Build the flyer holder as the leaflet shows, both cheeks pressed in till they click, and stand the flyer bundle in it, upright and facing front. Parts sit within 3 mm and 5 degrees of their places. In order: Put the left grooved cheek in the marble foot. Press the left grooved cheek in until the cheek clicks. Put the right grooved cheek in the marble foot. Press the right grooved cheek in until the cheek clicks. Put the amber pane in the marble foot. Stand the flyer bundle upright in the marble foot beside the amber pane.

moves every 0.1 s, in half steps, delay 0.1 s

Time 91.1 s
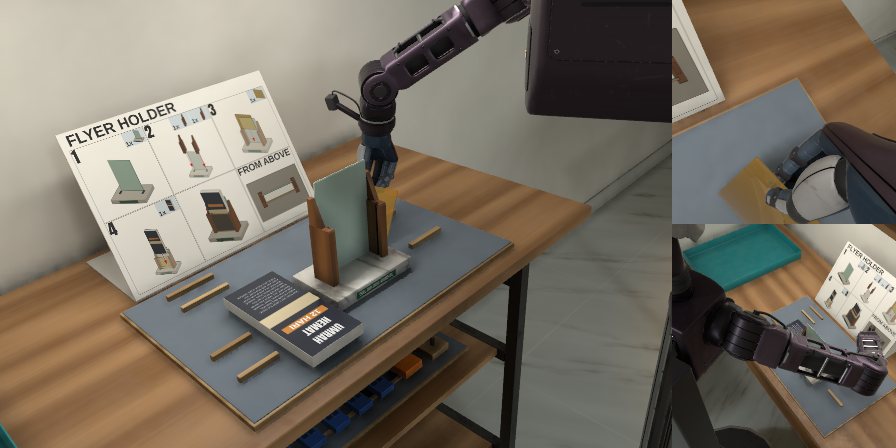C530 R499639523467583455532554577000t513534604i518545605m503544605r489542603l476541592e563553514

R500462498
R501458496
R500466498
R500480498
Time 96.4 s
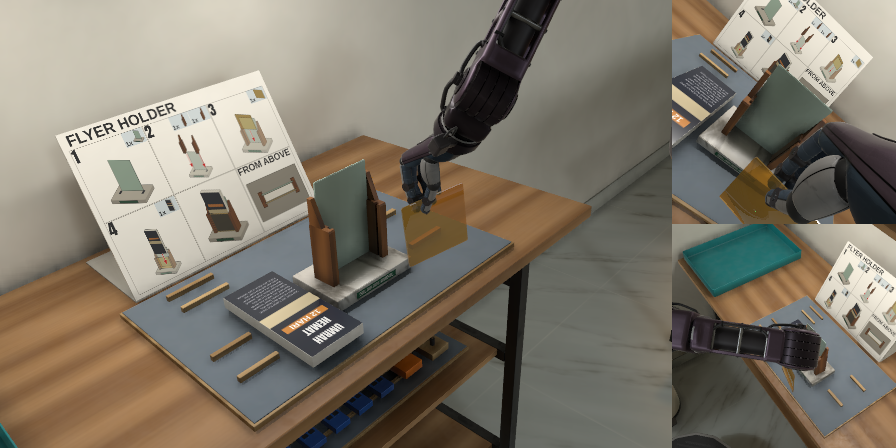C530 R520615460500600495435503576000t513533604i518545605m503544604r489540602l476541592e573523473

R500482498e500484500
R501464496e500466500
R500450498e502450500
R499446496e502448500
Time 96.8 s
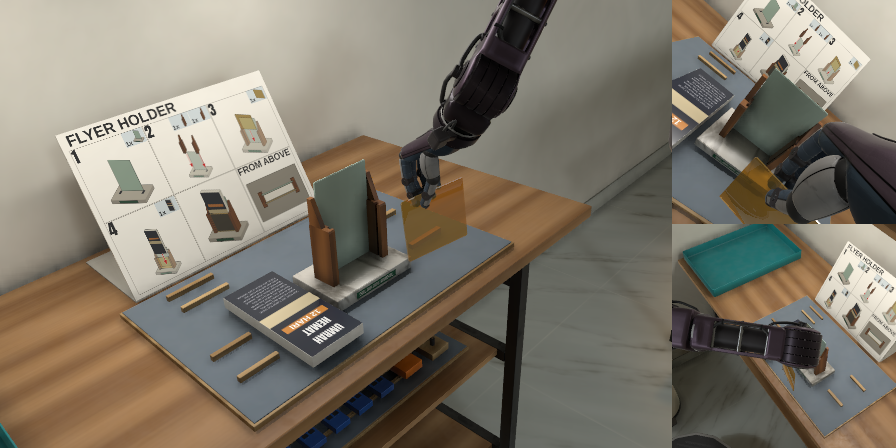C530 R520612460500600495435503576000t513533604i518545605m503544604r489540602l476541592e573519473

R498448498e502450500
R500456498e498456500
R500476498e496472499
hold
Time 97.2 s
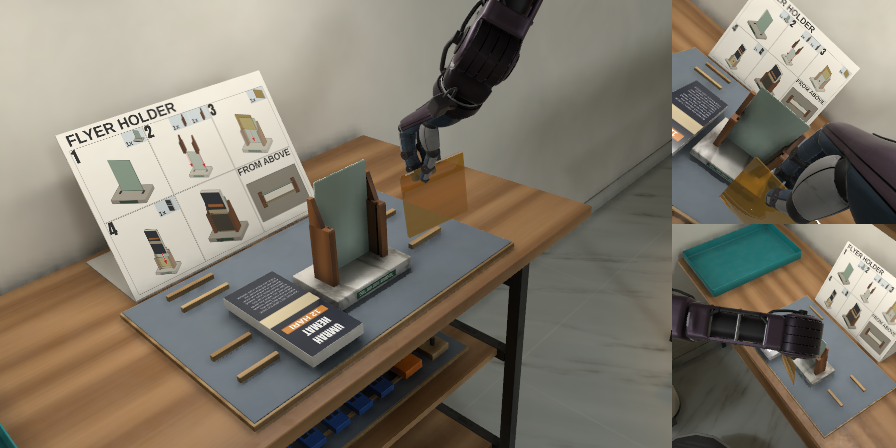C530 R519602460500600495435503576000t513533604i518545605m503544604r489540602l476541592e573510473

hold
hold
hold
R496496499502498500500
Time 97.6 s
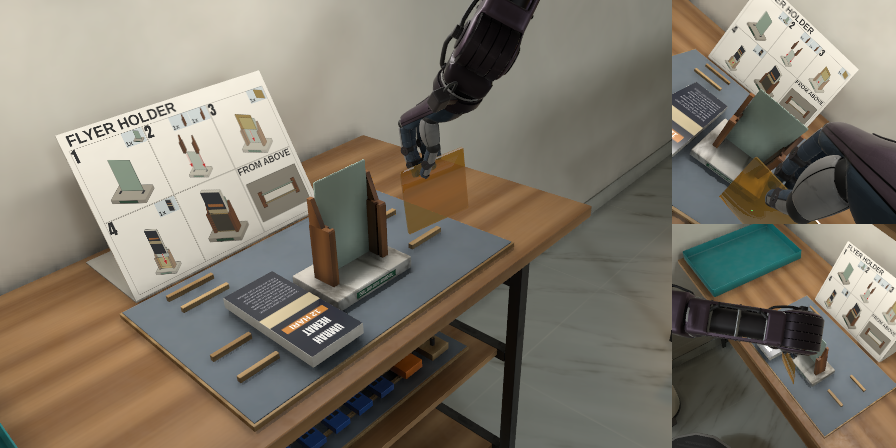C530 R520601460500600495435504576000t513533604i518545605m503544604r489540602l476541592e572508473

R485494504507490505500
R470490511513482510500
R449490516516478515500
R428488521516478515500
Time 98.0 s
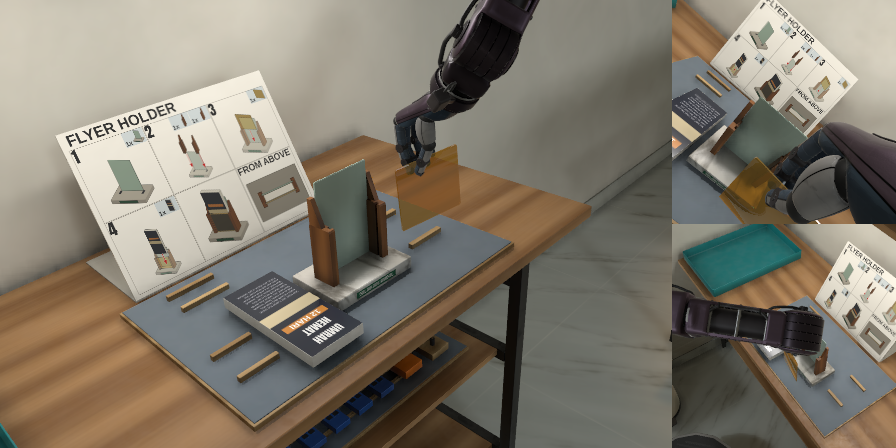C530 R517600461497600499431498572000t513533604i518545605m503544604r489540602l476541592e572508473

R414488521514482514500
R414488519512486514500
R442492509509492509500
R475494502
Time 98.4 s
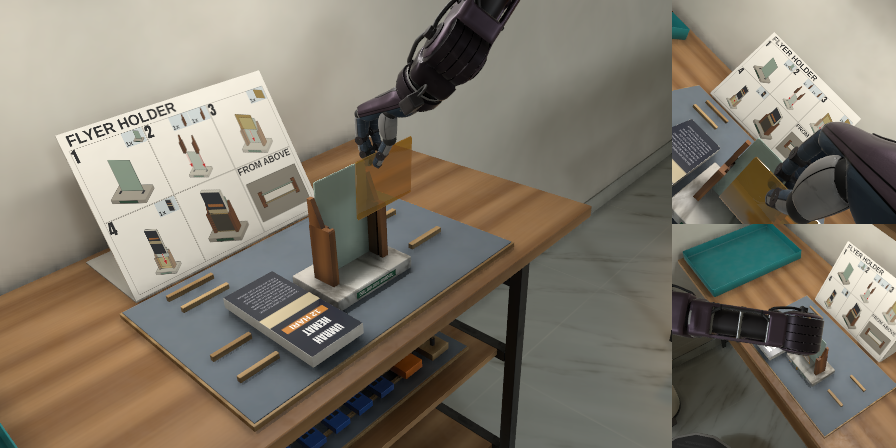C530 R501598466487599508423485562000t513533604i518545605m503544604r489540602l476541592e569513473

hold
hold
hold
hold
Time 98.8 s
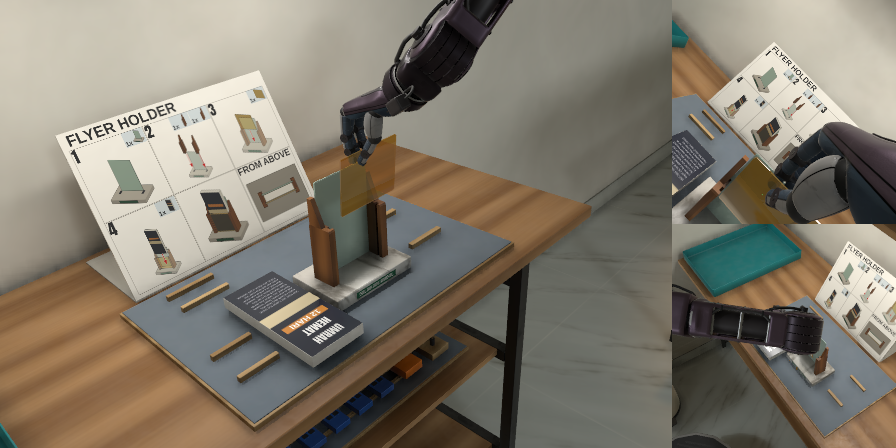C530 R498598466485598509422482561000t513533604i518545605m503544604r489540602l476541592e568514473

R490512511494496499500
R480522521486494498500
R476524526486492498500
R476518523488494498500m501498499r501498499
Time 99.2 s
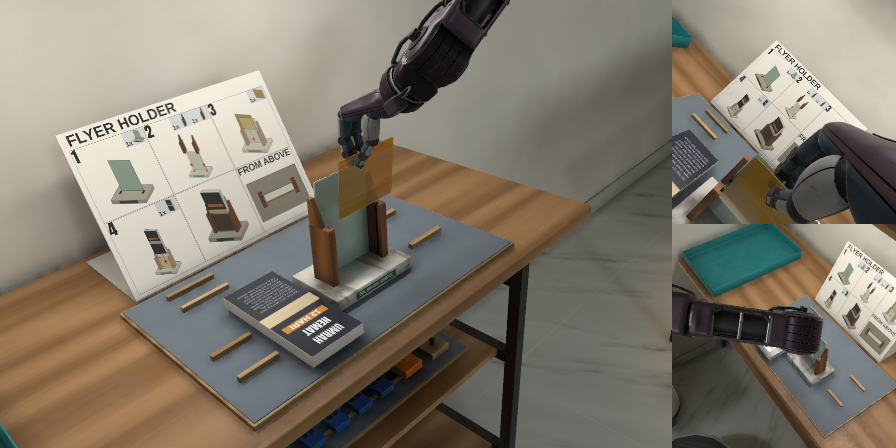C530 R497600468486599505421486560000t513533604i518545605m503544604r489540602l476541592e567515472

R481514517492496499500
R486512514
R491512507
R496514501500500498500
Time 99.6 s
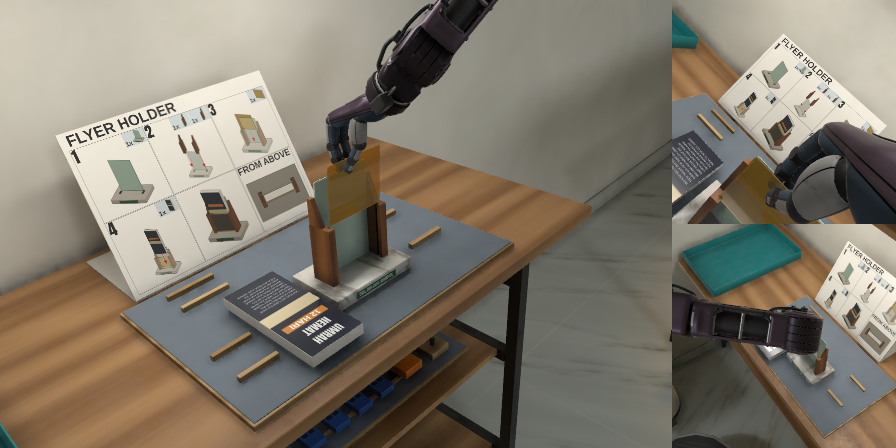C530 R493603473487599498419490558000t513533604i518545605m504544604r490540602l476541592e566517472

R498516500
R500516500
R500514498498500500500
hold
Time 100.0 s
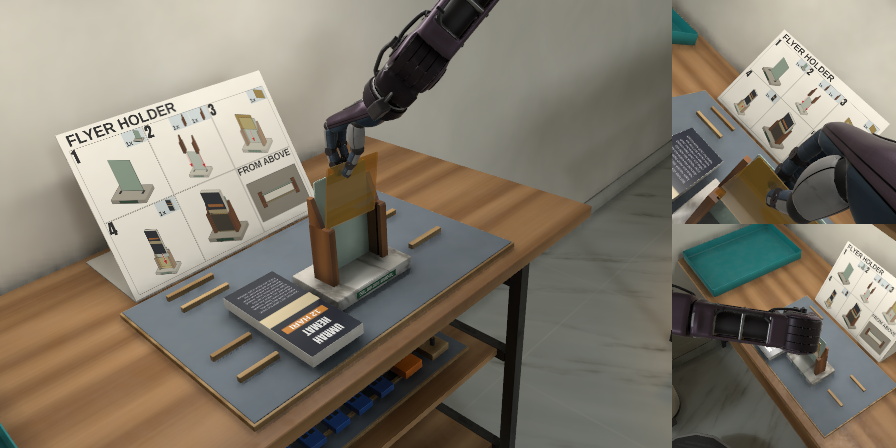C530 R492606474487599498419490558000t512533604i518545605m504544604r490541602l476541592e565518472

hold
hold
R495500493t501513495m500499499r500498499
R495494493
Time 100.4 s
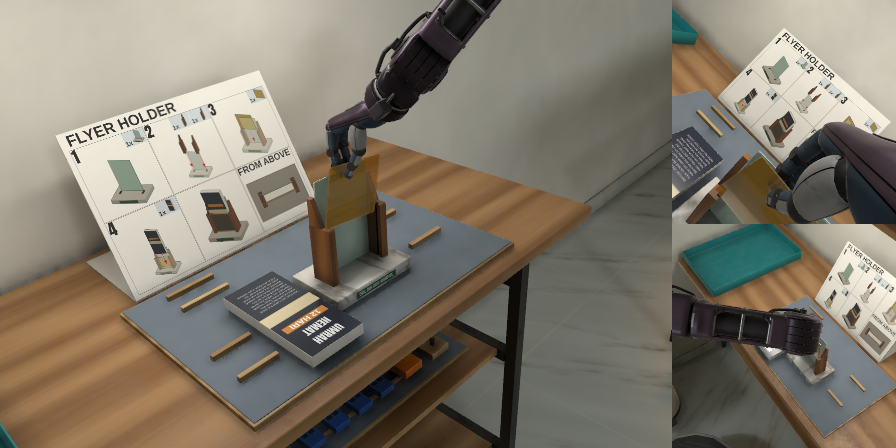C530 R493606474487599498419491558000t512533604i518545605m504544604r490541602l476541592e565519472

R495488495
R498484498
R500486498
hold
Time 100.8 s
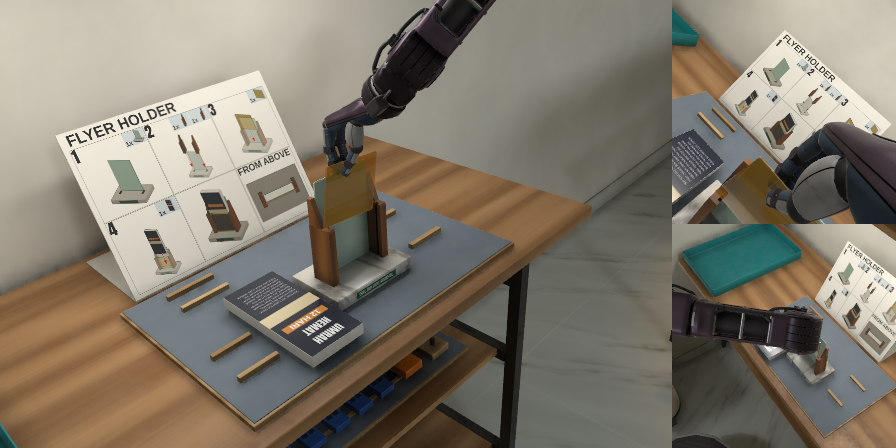C530 R492605473487599497419491558000t512533604i518545605m504544604r489541602l476541592e565517472

hold
hold
R499500496509504491500
R497502491519508483500
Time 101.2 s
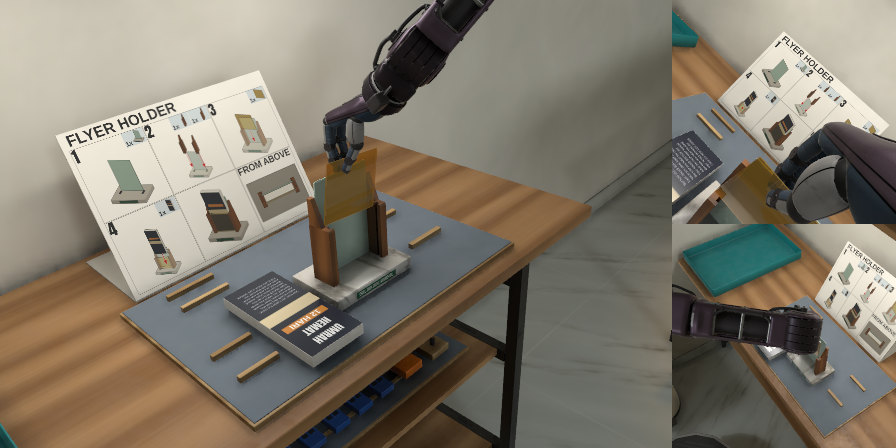C530 R492604473487599497419491558000t512533604i518545605m504544604r489541602l476541592e565517472

R497506491
R499510494507502493500t502514495
R500514500
R500516500500500498500
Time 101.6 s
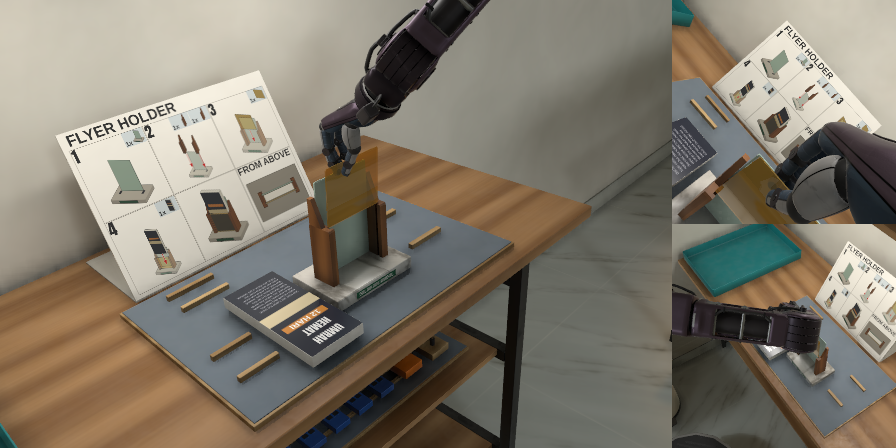C530 R492605473495600506421493560000t513533604i518545605m504544604r489541602l476541592e563520471

hold
R500504498
hold
hold
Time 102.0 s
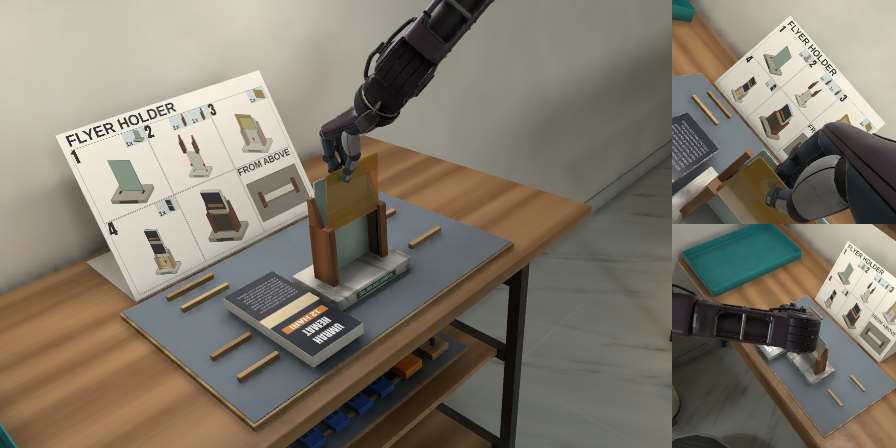C530 R492607473496600506421493560000t513534604i518545606m504544604r489541602l476541592e562521471

R500512498504500501500t501511496i499492497
R498528500508500503500t501509497m499500500
R500538498516500513500i499493497
R500538498523500520500t501508497
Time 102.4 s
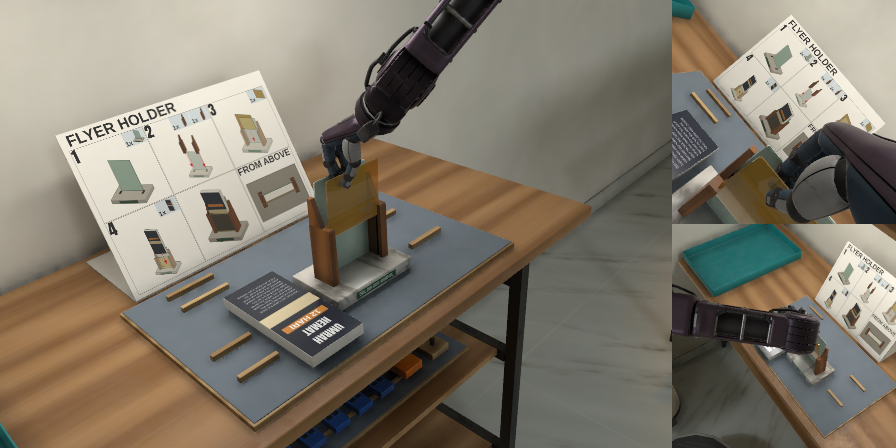C530 R491611473495599509421490560000t513533604i517545606m504544604r489541602l476541592e561523471

R503540496528500527500t501507498r501498499
R500546498528502527500i500494498m500502501
R502556498526500524500
R500564498523500522500i500494498r500498499l501499499e483570469
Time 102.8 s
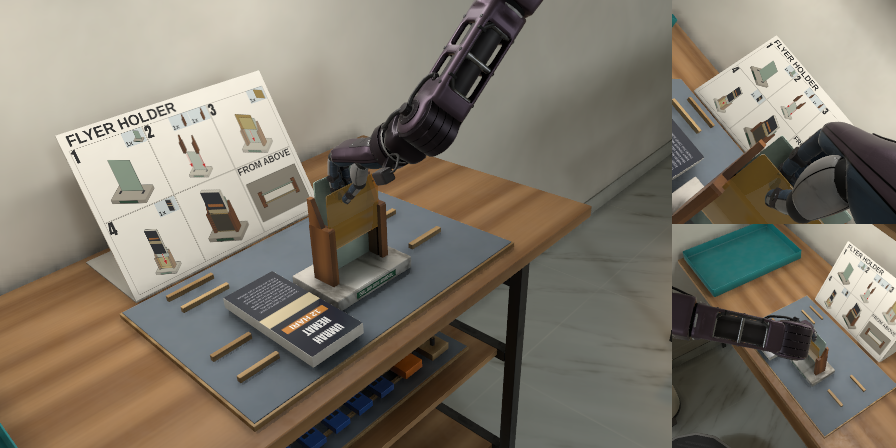C530 R491617473477593528425465556000t513533604i517546606m503544604r490542602l476543593e560532468

R501564496518500517500i500494498m500500499r500498499
R499552496514500514500t500507497i500494498m500498499
R503534494t500508497i500495498m500499500
R503524496
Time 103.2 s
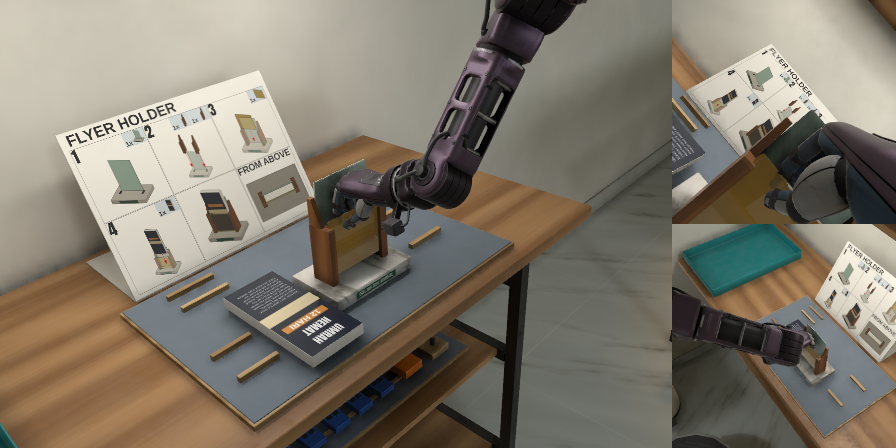C530 R491628473467586538429451550001t513532605i518546606m503545604r489543603l476543592e557545462

R501512496502502500500
hold
R501502496
hold
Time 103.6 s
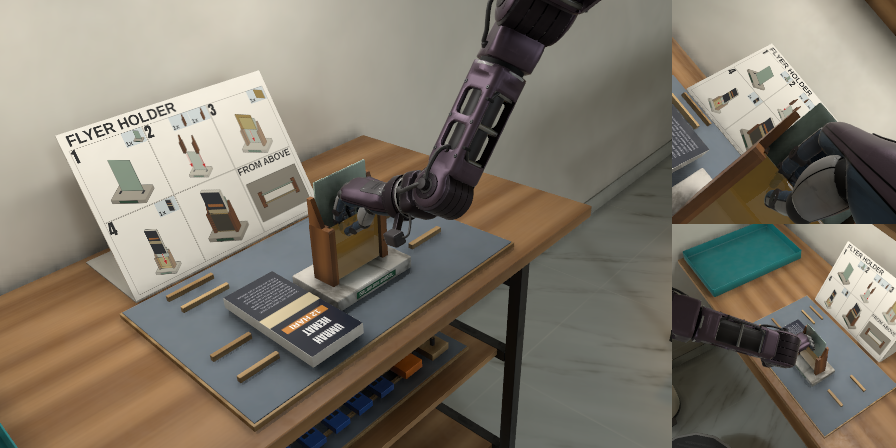C530 R491630473466586539430450550000t513532604i518546606m503545605r489543603l476544592e556548460

hold
Rt500504499i500497499r500499500l501499500
Rt500499500i500499500m500499500r500499500l500499500
Rt500498500i500502500m500502500r500502500l500502500
Rt500496500i500504500m500505500r500504500l500503500
Rt500495500i500504500m500505500r500504500l500503500
Rt500497500i500503500r500504500l501500499
Ri500502500m500502500r500503499l500504499
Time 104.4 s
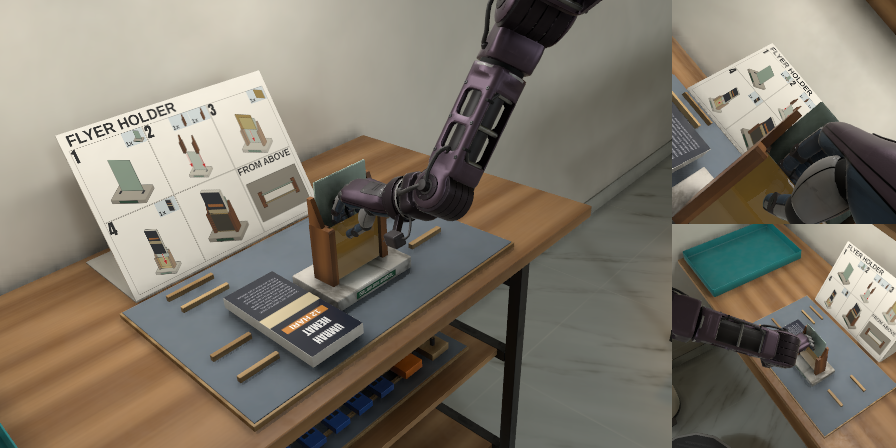C530 R491630473467586539430450550008t513529604i518550606m503549605r489547603l476547593e556548460

Rm500502500r500505499l500508500
R500488498l500507500
R503472496
R512456486
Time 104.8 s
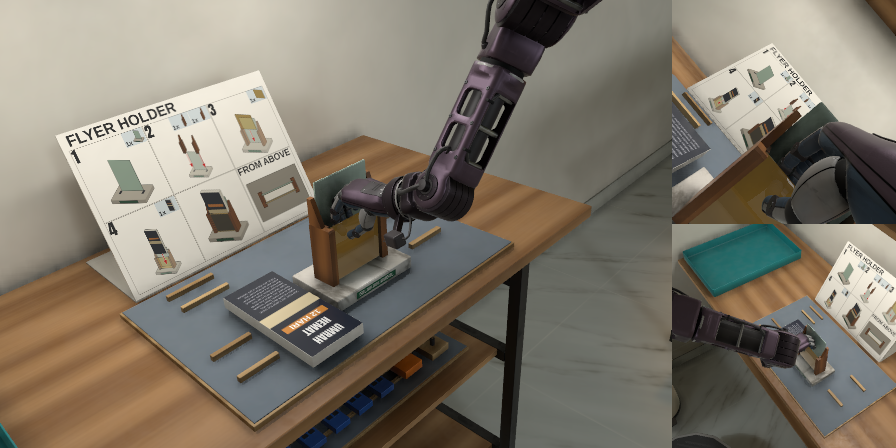C530 R492630473467586539430450550012t513527604i518552606m503551605r489552602l476554592e556548460

R527452468
R532462463l501500500
R520480477t499500500
Rl500499500
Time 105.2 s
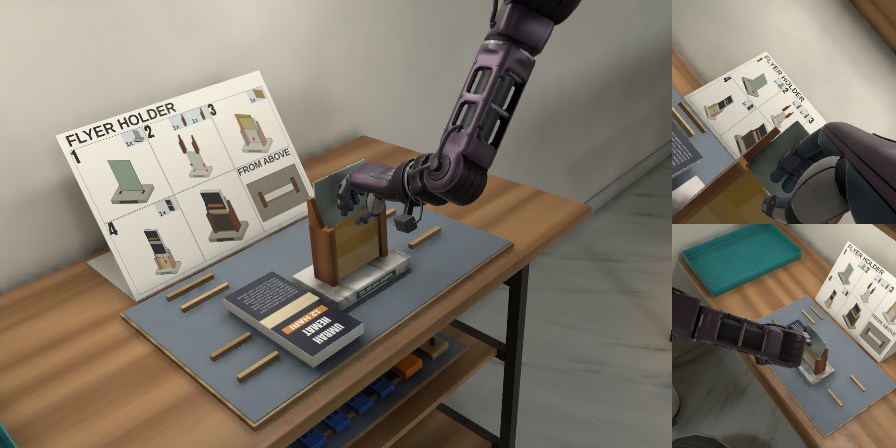C530 R496621469467586539430450550012t513527604i518552606m503552605r489553602l476555592e560542464

R500500498
hold
R500502490496500497500t500494500i500505499m500506500r501505500l500505500
R499512457478504488500t500482500i500517499m500517500r501513500l500515500
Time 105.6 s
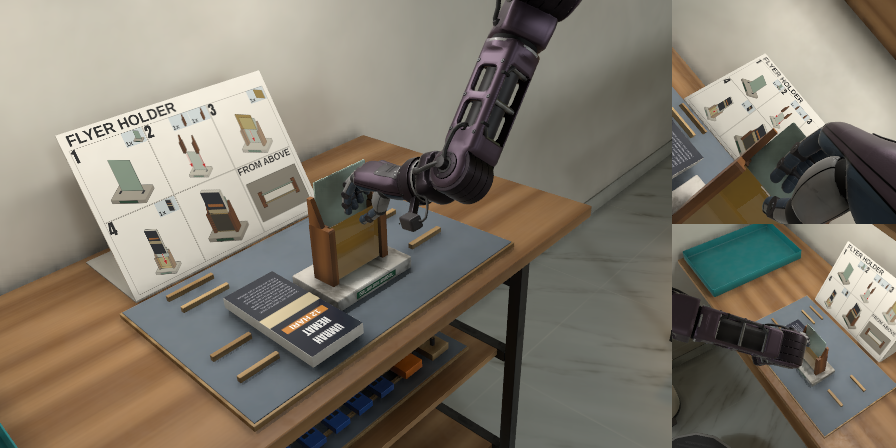C530 R497621468467586539430450550012t512527604i518552606m503552605r489553602l476554592e560542464

R497524417457508475500t500471500i500528500m500524501r500528500l499525498
R494534386448508467500t500475500i499524500m500519501l498523496e473506492
R492538373449508466500m500515499r500516499l501513496e464516484
R492540373454508468500i500505499e461528476
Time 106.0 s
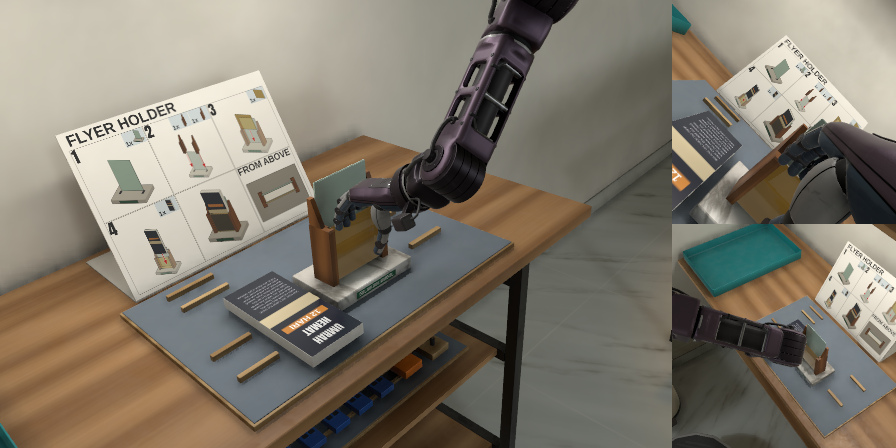C530 R497626454480596519427472562063t512501605i518578606m503575606r489578603l475579590e557542463

R494542373456508469500e459536467
R494544375457510467500i500501500r500501500
R492544383459512465500
R492528422474508476500
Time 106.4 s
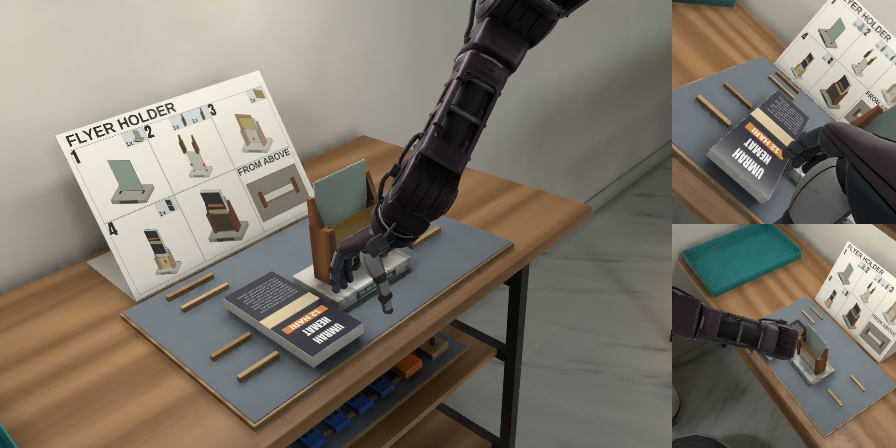C530 R496634429502599490429509570075t512495605i518583605m503583605r490583602l477583588e549549457

R497512467
hold
hold
hold
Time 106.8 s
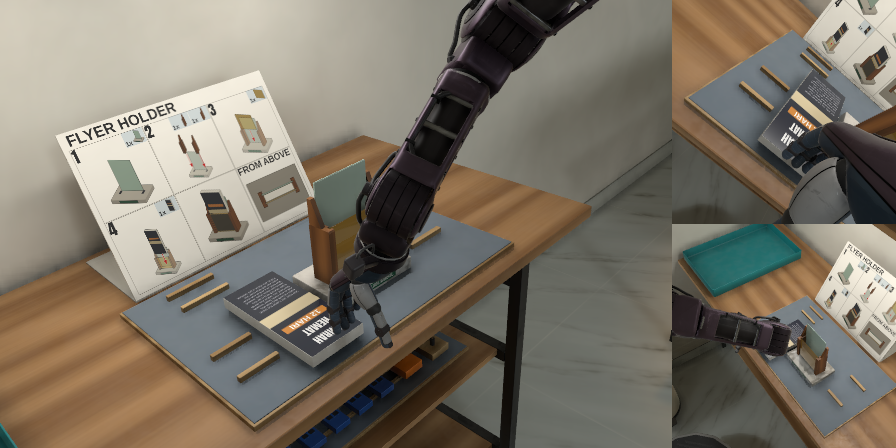C530 R495638418512597478433524570075t512495605i517583605m503583605r490584602l477583588e545553453

hold
R498526502
R495550505
R497556506
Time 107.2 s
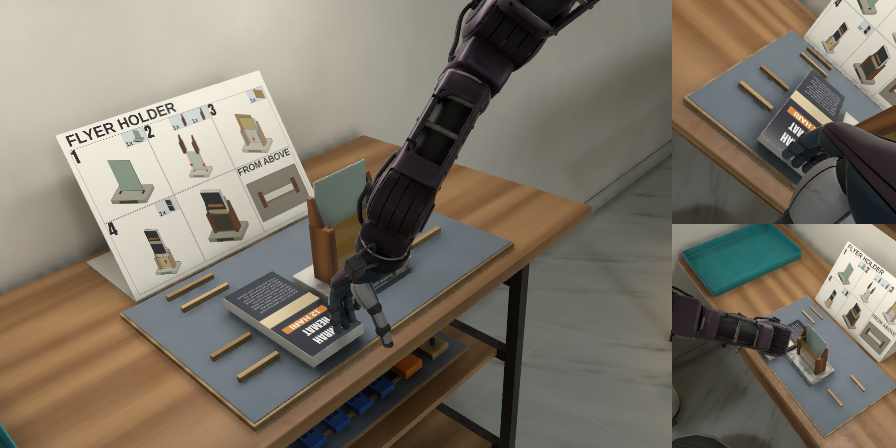C530 R495639419512597478433524570075t512495605i517583605m503583605r490584602l477583588e545553452

R497542506
R488526512
R476514521
R469504531
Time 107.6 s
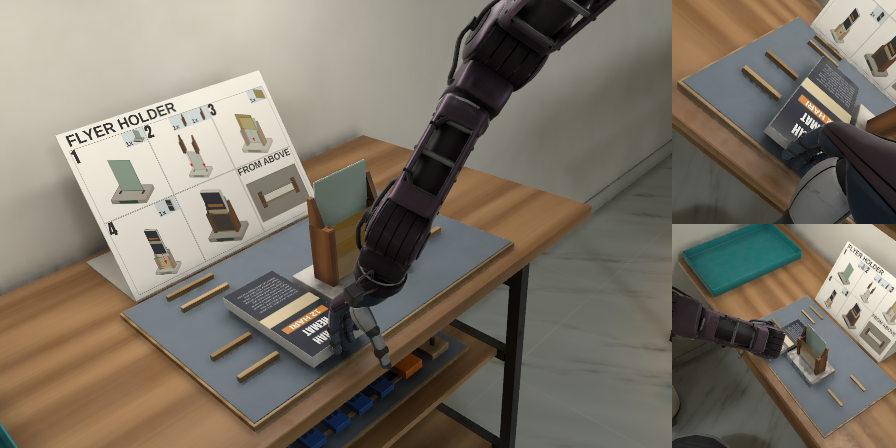C530 R494649420512597478433524570074t512495605i517583605m503581605r490584602l477583588e544558448

R464500537m501505500
R461500540m501507500e480488501
R461502538m501509500r500503500
R475504528m500511500
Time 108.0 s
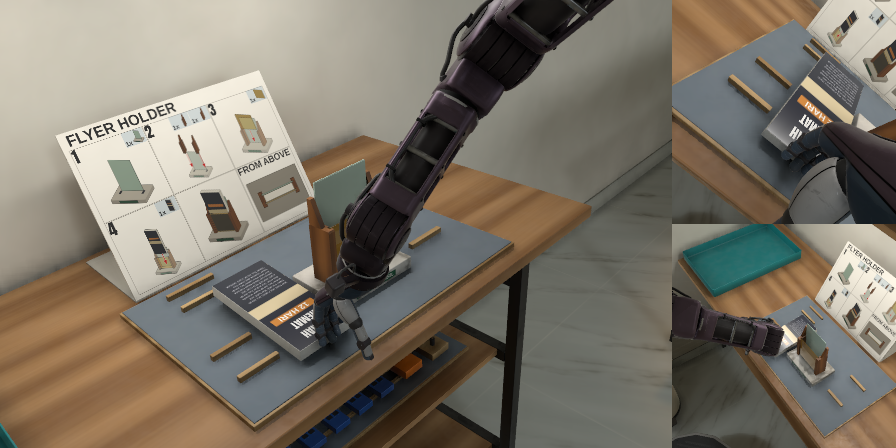C530 R488649426512597478433524570072t512495605i517582606m503577605r490581602l477583588e542557448

R487508516498500500500m500512500r499505499
Rm499509499
Rm499510499
hold
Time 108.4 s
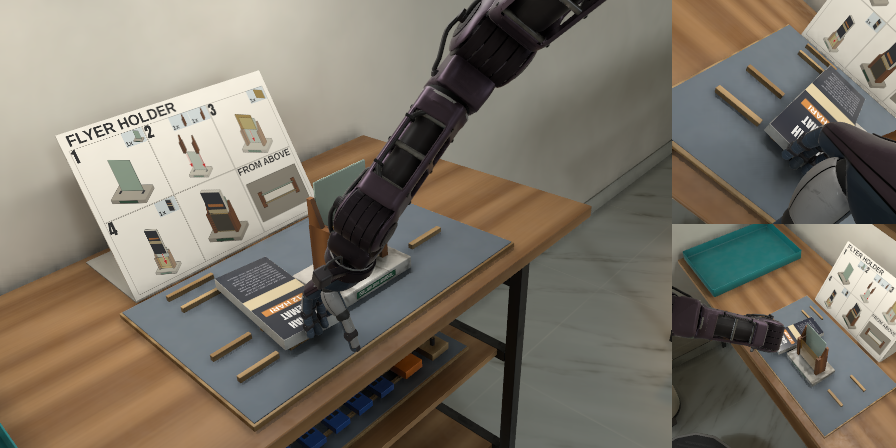C530 R485648430510597478433523570074t512495605i517583605m504581606r490582602l477583588e540556448

Rm499510499
hold
R509506506r500503500
R526504512m499510499
R546504528m498510499
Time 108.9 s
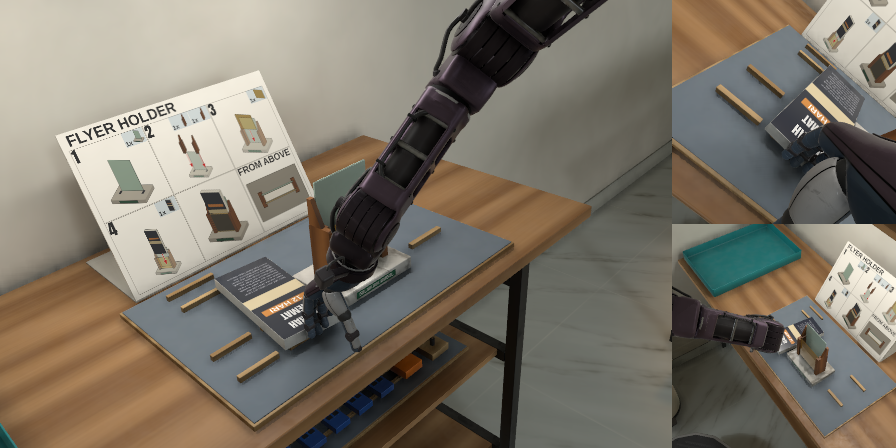C530 R486648429510597478432523570075t512495605i517583605m505584606r489585602l477583588e541556448

R561502548m497507499r500499500
R561504560m496505499r500498500
R549504562m496503499
R524502550m497500499
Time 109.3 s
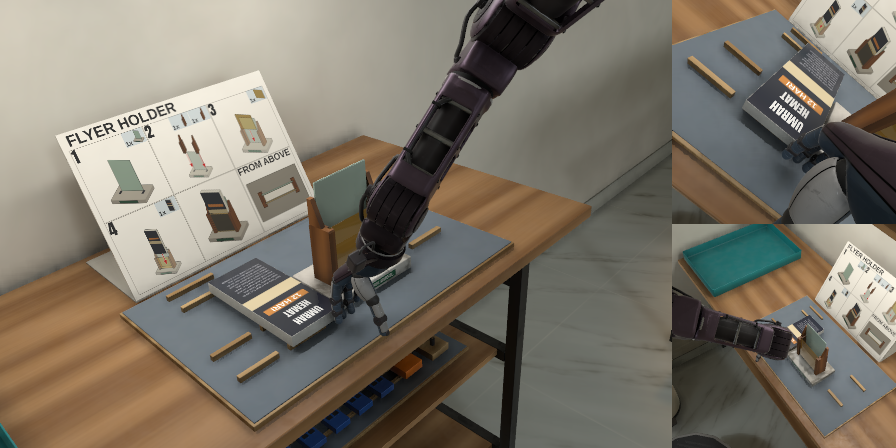C530 R496649439511597478433523570078t512495605i517583605m503590605r489584602l477583588e548553454

R499502534m499499500
R482502513m501495501
R476500496m502494501
R476498486
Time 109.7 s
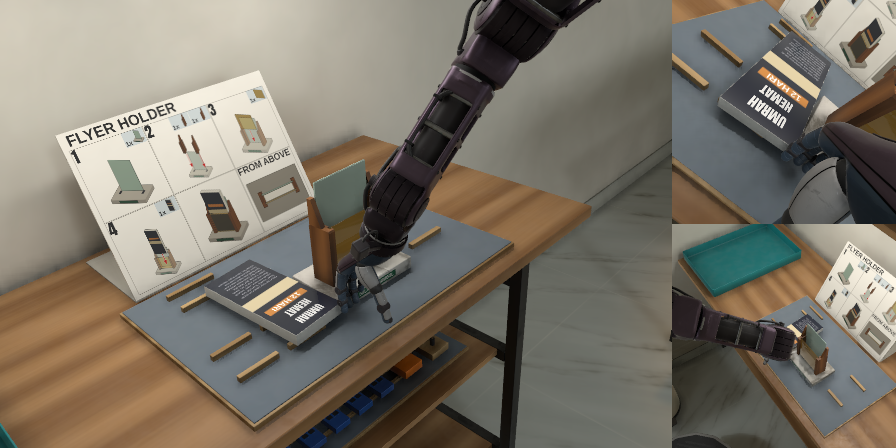C530 R496649445511597478433524570075t512496605i517581606m502586605r489584602l477583588e549551456

R477500480
R480500483i501503499m501499500
Ri501504499m501499500
Rm502499500
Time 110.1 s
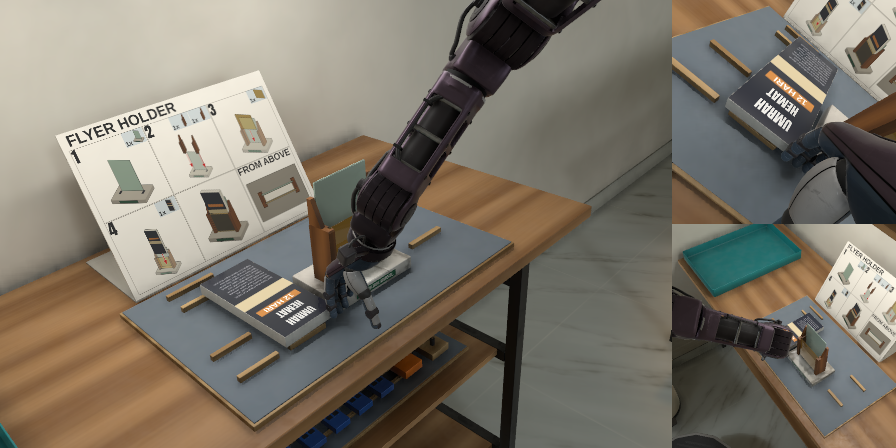C530 R492649442511597478433524570074t512496605i517581606m502584605r489584602l477583588e547552454

hold
Ri500504499m501499500
R500496498t500494499i500508499m501505500r500506500l499505497e493492503
R505484495i500509498m501507500r500505500
R507468491i500510497m501507500r500504500
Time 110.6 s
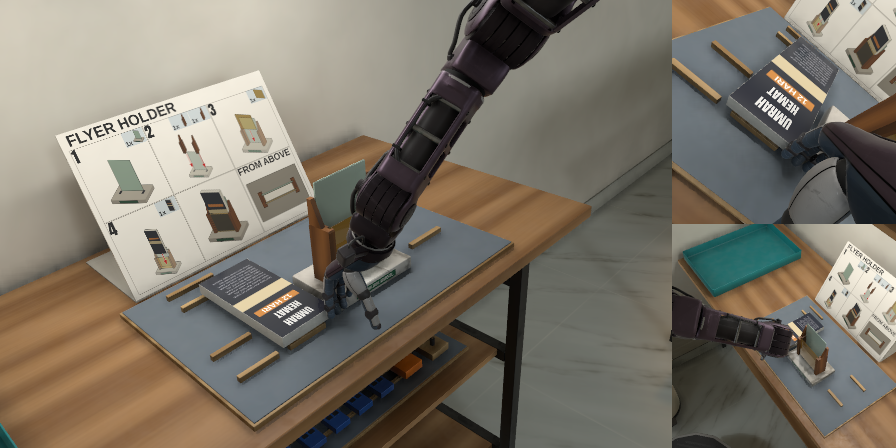C530 R492649442511597478433524570081t512493604i518586605m504586605r489587602l477584588e546552454

R510444487502494500500i500508497
R510424485504486499500i500503499m500501500r500501500
R514410478506466499500i500497501m499499500
R519408469510448500500m499498500
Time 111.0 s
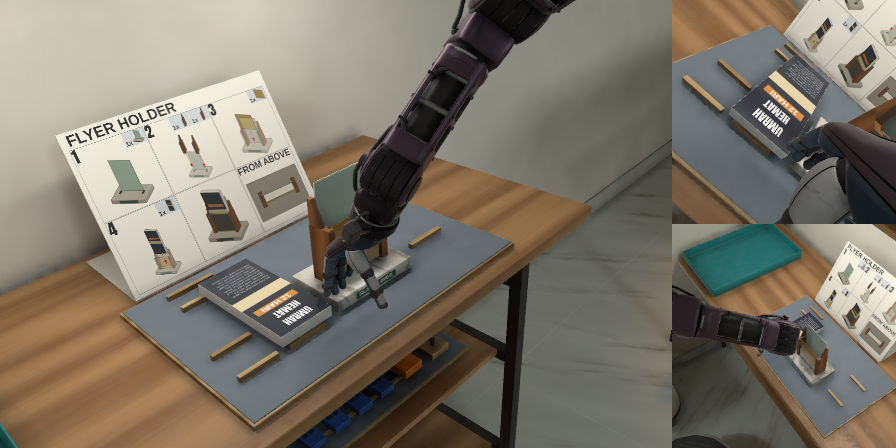C530 R494637440513597480429523567081t512490603i518594602m504591605r489590602l477585587e548546459

R526416464511436498500i500497501
R528428462509432493500
R530444464507432491500
R532456465506430489500
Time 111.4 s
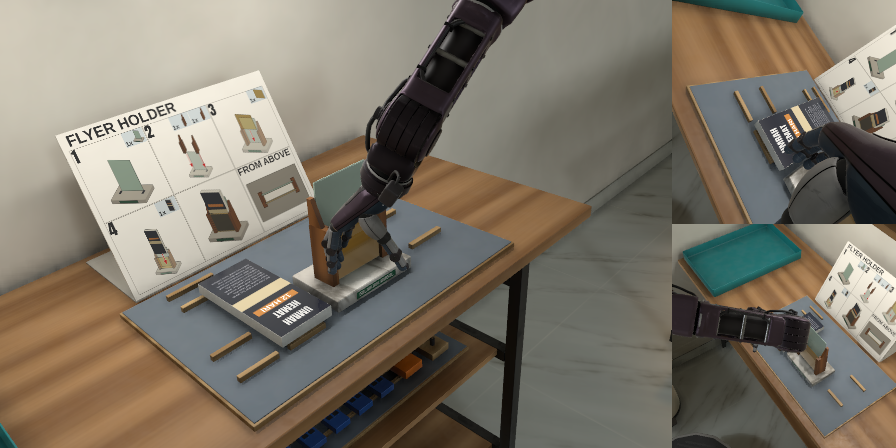C530 R499621434520598494408521533081t512490603i518590604m503590605r489590602l477586587e552535465

R534466465504430488500
R536476467502432486500
R535484469503434484500
R537490469501434484500
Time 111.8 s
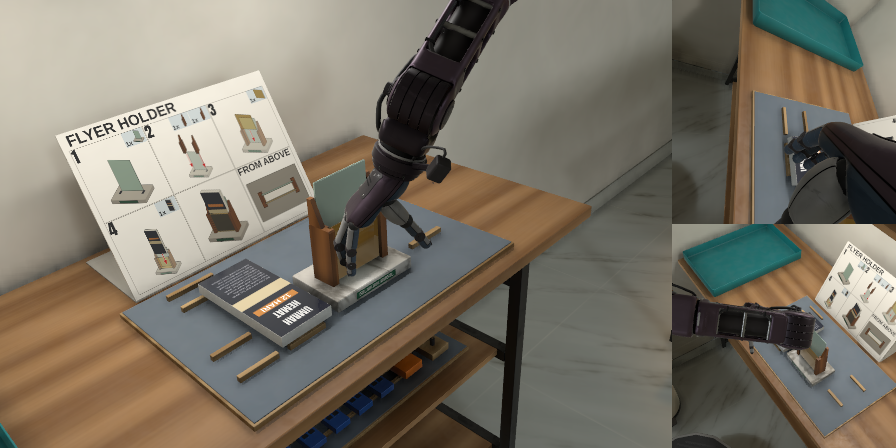C530 R506615428528596508405528489081t512490603i518590604m503590605r489590602l477586587e554529468

R537498469497434483500e488486500
R537504471495434481500
R537508473495434481500
R536514475495434481500
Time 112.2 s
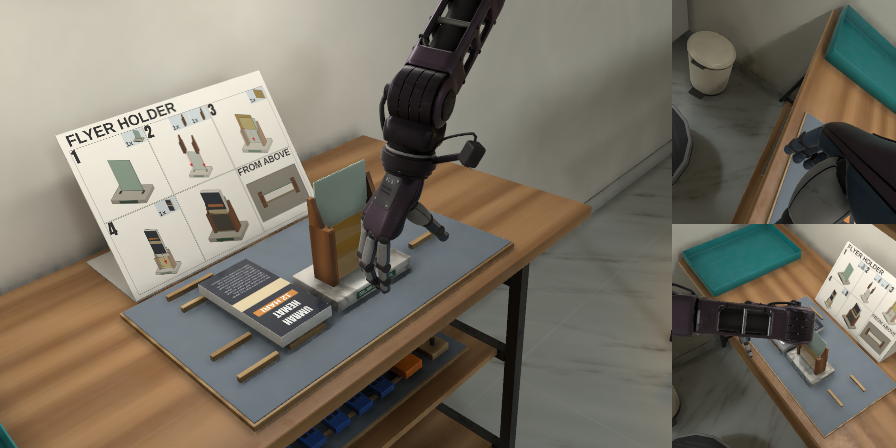C530 R513615423532592520423538449081t512490603i518590604m503590605r489590602l477586587e552527468

R536518477493434481500
R536522477491434480500
R536524479491434480500
R533526481489434482500
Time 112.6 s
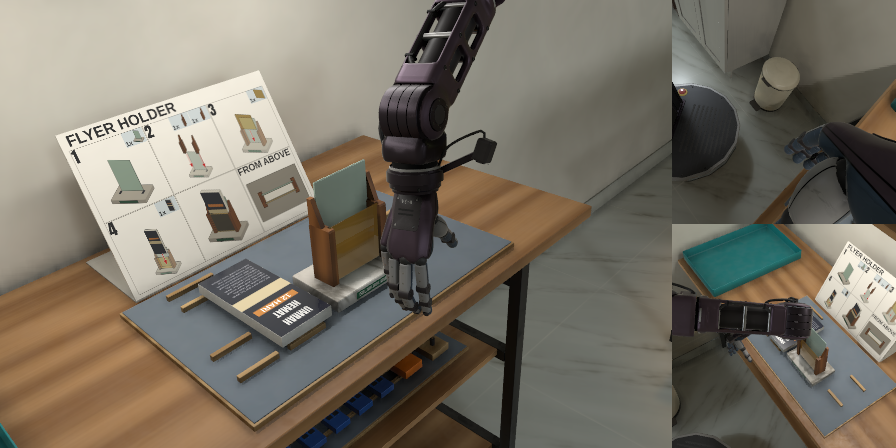C530 R521619419533590530458542419081t512490603i518590604m503590605r489590602l477586587e548529466

R533528485487436482500
R530530487487436482500
R530530489487436482500
R528528488486440484500
